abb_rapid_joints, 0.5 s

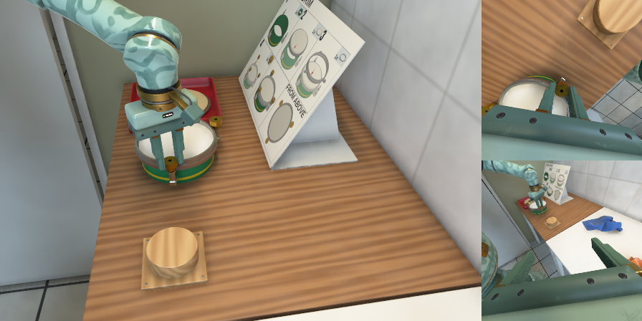R joints -3 49 7 136 -110 74 -63, 360 -187 276, 35 81 -47, 94 -34 11, 110. L joints 58 65 -76 94 -132 86 -53, 432 402 77, 0 1 -100, -85 -53 -1, 25. Torso joints 389. Base. Camera 570 -143 504, -1 79 -62, 100 2 0
T_ROB_R: MoveAbsJ [-3.1,48.7,6.7,135.8,-109.9,74.4,-62.7], vmax, fine, tool0;
T_ROB_R: g_MoveTo 110.0;
T_ROB_L: MoveAbsJ [58.2,64.9,-75.6,94.1,-132.2,85.8,-53.1], vmax, fine, tool0;
T_ROB_L: g_MoveTo 24.8;
Set_torso [388.7];
Set_base [0.0,0.0,0.0];

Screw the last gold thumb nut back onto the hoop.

T_ROB_R: MoveAbsJ [-2.9,48.7,6.5,135.7,-110.0,74.4,-62.6], vmax, fine, tool0;
T_ROB_L: MoveAbsJ [64.2,65.3,-83.7,94.3,-129.5,82.4,-111.8], vmax, fine, tool0;
T_ROB_L: g_MoveTo 14.8;
Set_base [0.1,0.0,0.0];
